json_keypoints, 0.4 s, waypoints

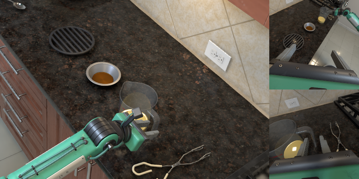R 706 -548 102, 90 0 -43, -2 -100 -3, 34. L 576 127 317, 29 -74 -61, -90 -42 8, 110. Camera 93 -1051 1012, 51 50 -69, 79 -60 15
{"right": {"points": [598.0, -547.1, 154.1, 706.7, -520.6, 102.9, 705.7, -574.6, 101.3]}, "left": {"points": [541.9, 216.2, 389.9, 517.5, 100.1, 322.4, 635.0, 154.6, 311.4]}}

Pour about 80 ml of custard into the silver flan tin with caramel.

{"right": {"points": [628.3, -547.5, 140.3, 737.1, -521.2, 89.2, 736.0, -575.1, 87.6]}, "left": {"points": [541.5, 216.4, 389.9, 517.2, 100.3, 322.5, 634.7, 154.7, 311.5]}}
